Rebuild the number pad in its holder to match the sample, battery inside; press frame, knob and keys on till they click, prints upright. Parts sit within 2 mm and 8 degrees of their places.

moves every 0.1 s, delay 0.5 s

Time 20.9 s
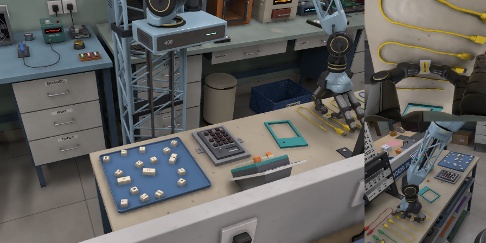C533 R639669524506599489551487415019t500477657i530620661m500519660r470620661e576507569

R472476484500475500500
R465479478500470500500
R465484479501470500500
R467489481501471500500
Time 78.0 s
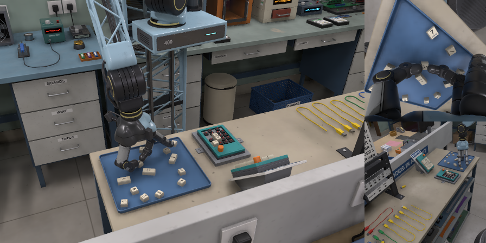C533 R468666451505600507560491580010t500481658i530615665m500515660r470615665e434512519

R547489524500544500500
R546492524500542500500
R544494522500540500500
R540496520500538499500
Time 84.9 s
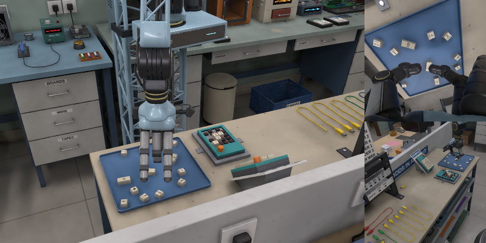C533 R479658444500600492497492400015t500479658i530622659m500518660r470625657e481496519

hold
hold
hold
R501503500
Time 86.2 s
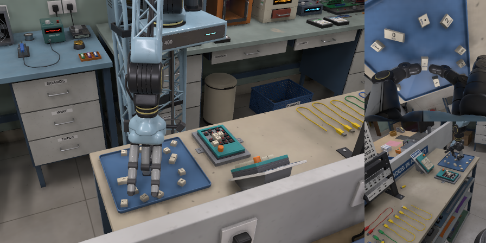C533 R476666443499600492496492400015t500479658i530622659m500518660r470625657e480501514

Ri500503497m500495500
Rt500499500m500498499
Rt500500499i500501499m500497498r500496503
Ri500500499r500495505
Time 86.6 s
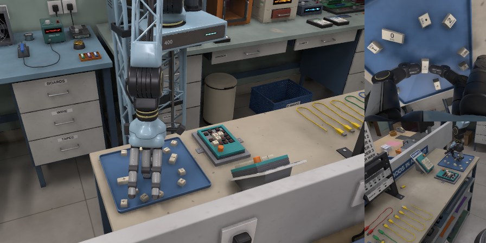C533 R476667443499600492496492400014t500480658i530622659m500517660r470625657e480502514

Ri500499500r500495505
R500497500r500495504
R501493501500501500500i500502498r500498502
R505483506500504500500
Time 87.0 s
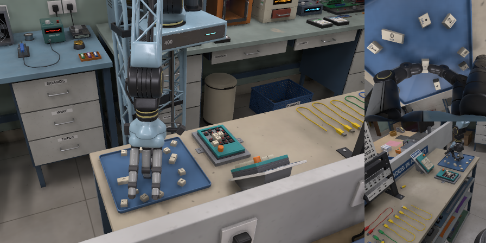C533 R476667442499600491496491400010t500482658i530621660m500515661r470625657e480502514

R512476513500509500500r500498501
R524474523500517500500r500499500
R534478532500524500500
R539484536500526500500r500499501
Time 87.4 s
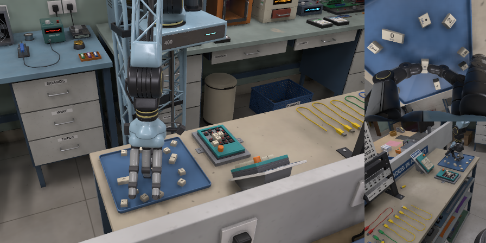C533 R476666443499600492495492400010t500481658i530615665m500515660r470618663e480501514

R538489536500526500500
R536493535501526500500
R536496535501526500500
R537497535501526501500
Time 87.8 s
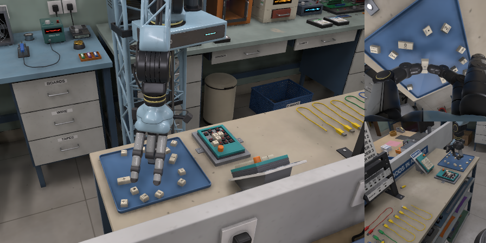C533 R483658449498600491478491403010t500481658i530615665m500515660r470617663e486495520

R537500535501526501500
R537503535501526500500
R536505535501526500500
R529508528501521500500e528503514
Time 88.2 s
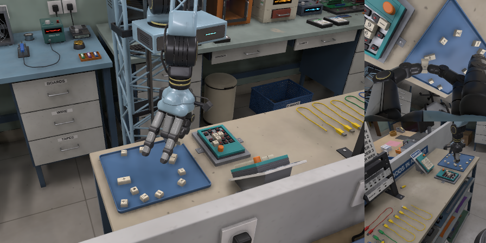C533 R498653464496600492443491418010t500481658i530615665m500515660r470616664e504487531

R520510519501514500500e519505506
R509508509500507500500e510504501
Re504502499
hold
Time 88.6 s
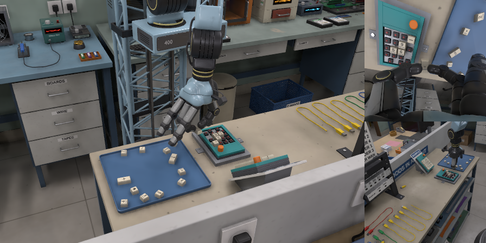C533 R513653478493600495417491445010t500481658i530615665m500515660r470616664e521485540

hold
hold
hold
hold
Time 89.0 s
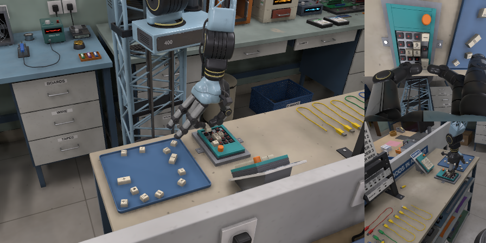C533 R521657485492600496408491461010t500481658i530615665m500515660r470616665e531486544

R500502500
R500505500500501500500
R500508500
R500509499i500504497m500499499
R500507500t500501500i500501499m500499500
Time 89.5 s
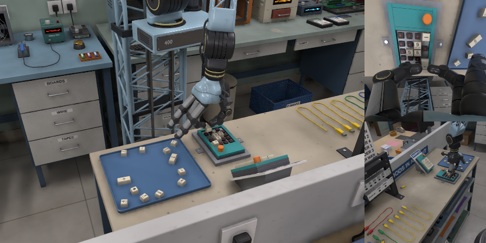C533 R521657485492600496408491461010t500481658i530615665m500515660r470616665e531486544

R500505500t500499500i500501500m500501500
R499503500i500499501
R499502500t500498500i500499501m500502500
R500501500t500498500i500503498m500503500r500504497
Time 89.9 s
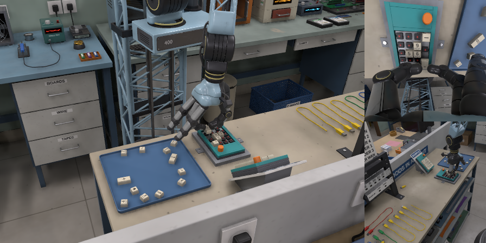C533 R521659485492600497408491462010t500481658i530615666m500515660r470616665e531487543

Rt500499500i500506495r500506495
Ri500506495r500507494
Rr500505495
Ri500505496r500504497
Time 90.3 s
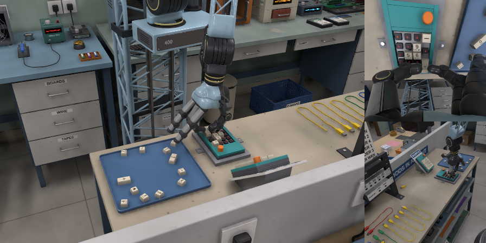C533 R521661485492600496408491462011t500481658i530616665m500515660r470616665e531489541

R500496500i500505496
R499493500
R495493498
R491497497i500502498
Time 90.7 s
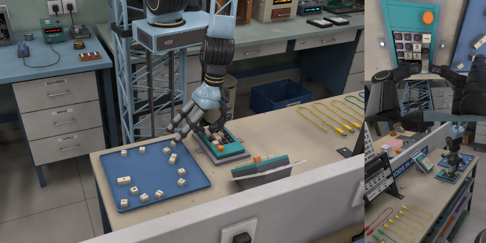C533 R521661485492600496408491462015t500479658i530619662m500518660r470621660e531489541

R489500495
R489502496
R493504497i500503497
R498506499
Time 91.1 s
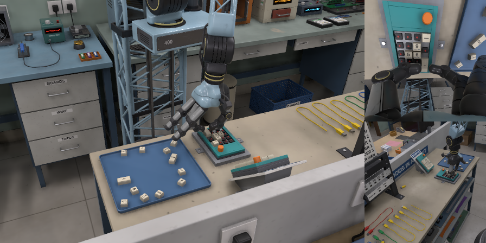C533 R520659485492600496408491462015t500479658i530623659m500518660r470625657e531488542

R500506500
R500506500
hold
hold
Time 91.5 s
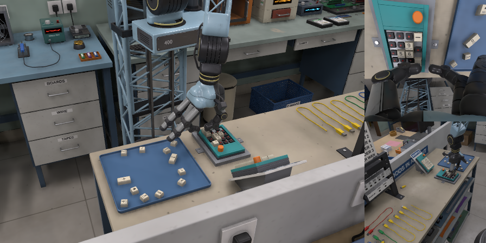C533 R516660483492600496408491461015t500479658i530623659m500518660r470624657e529488540

Rt500498503
hold
hold
R499501500t500498504
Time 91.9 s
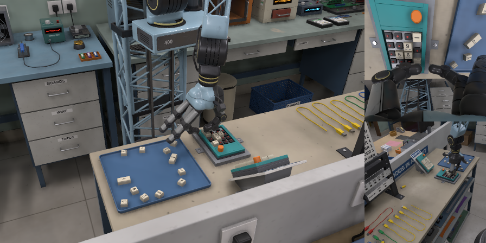C533 R516661483492600497408492461014t500481656i530622659m500518660r470624657e528489539

R498498498
R492491491t500498504
R485485480500499501500t500498502
R473484465500498500500t500500499
R463487454500497500500t500501498
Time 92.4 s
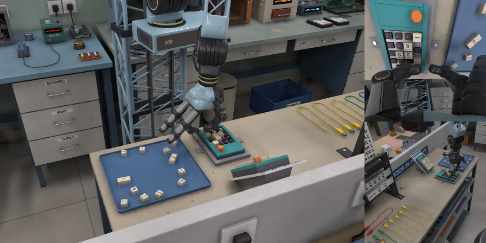C533 R516661483493600497408492461014t500480657i530622659m500518660r470624657e528488539

R458491447500496500500
R458495447500496500500
R458498447500497500500
R457500447500497500500
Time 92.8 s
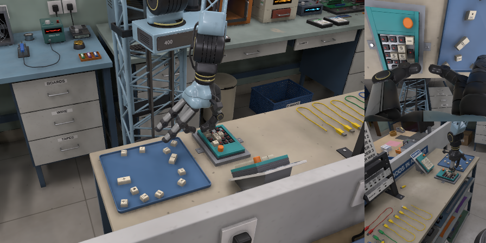C533 R512656478492600496409491461016t500478660i530622659m500518660r470624657e526488539

R457503446499497500500
R458505447499497500500
R460509450499497500500
R463513454499497500500
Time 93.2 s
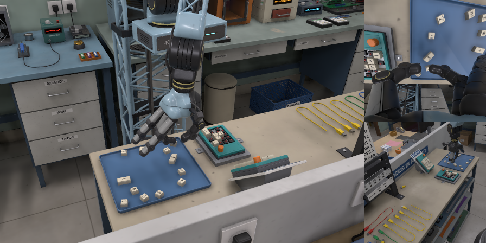C533 R495653457492600497411492456015t500479658i530622659m500518660r470624657e516491530

R474515467
R485515481499499500500
R495509493
R499503498
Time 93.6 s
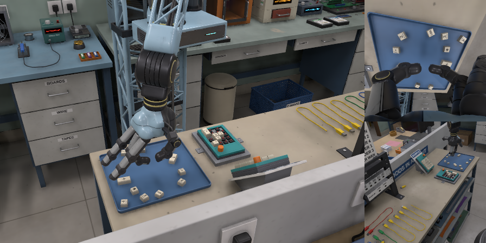C533 R477655435492600497413492452015t500479658i530622659m500518660r470624657e506501517

hold
hold
hold
hold
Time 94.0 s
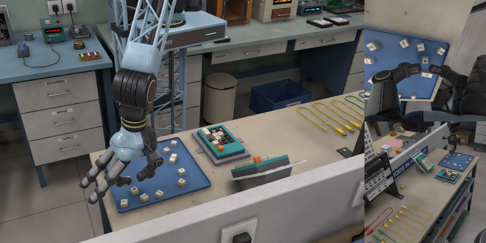C533 R467660423493600497414492450015t500479658i530622659m500518660r470624657e498512507

hold
R500503500
R500506500
R501510500
R501512500499501500500
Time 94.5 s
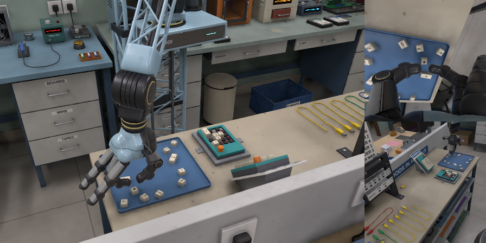C533 R467661423493600496414492450015t500479658i530622659m500518660r470624657e498512507

R501512500
R500509500
hold
R500502500t500502500i500502498m500498500
R500501500t500505500m500494500
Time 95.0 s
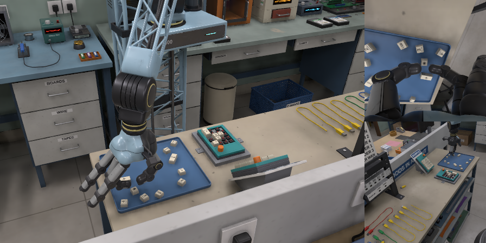C533 R467663423493600496414492450015t500479658i530622659m500518660r470624657e497513506

R500502500
Rt500505500i500503497m500494500
Rt500500499i500503497m500498498
Rt500500498i500501499m500497497r500498502
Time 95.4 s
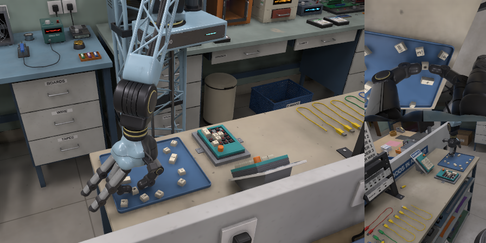C533 R468667423493600495414491450015t500479658i530622659m500518660r470624657e498516504

Ri500500499r500497503
Rt500501499i500499500r500496503
Rm500498499
R500498501
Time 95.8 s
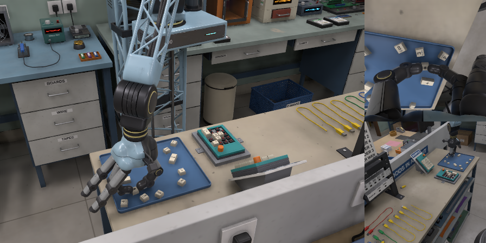C533 R468667423493600495414491450010t500482659i530621660m500515662r470624657e497516504

R500495501r500496503
R503489503
R509481507
R520476515500501500500
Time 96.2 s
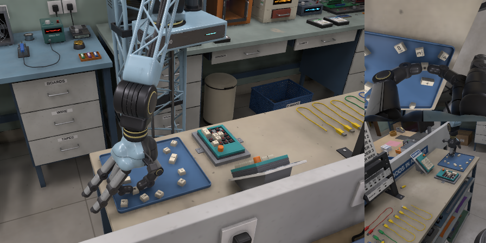C533 R468667423493600495414491450010t500481658i530616664m500515660r470621661e497516504

R533476525501502500500
R543481533501503500500
R547486536
R548490538501502501500
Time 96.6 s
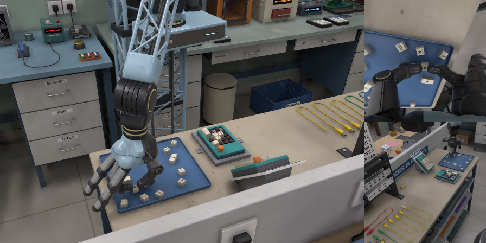C533 R468665424493600495414491450010t500481658i530614666m500515660r470617663e499512507

R548493538501502501500
R549495538501503500500
R548497537500503500500
R547499537501502500500
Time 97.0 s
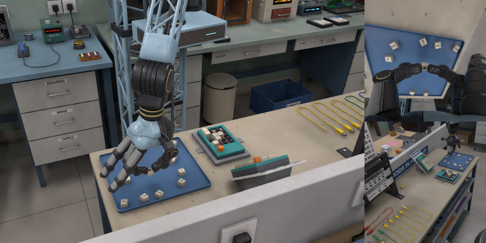C533 R480656432493600495412491453010t500481658i530614666m500515660r470616664e506504514

R548501538501502500500
R547503537501502500500
R545505536501503500500
R537507529
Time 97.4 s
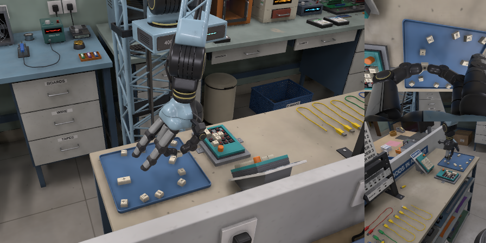C533 R500653448492600496411491456010t500481658i530614666m500515660r470616664e518496525

R525509519
R513508510
R505504504500500499500
hold
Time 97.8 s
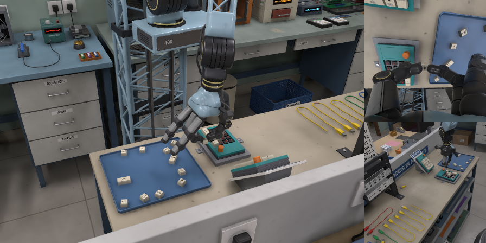C533 R520653463492600496409491459010t500481658i530614666m500515660r470616664e530492536

hold
R500500499
hold
R500500500
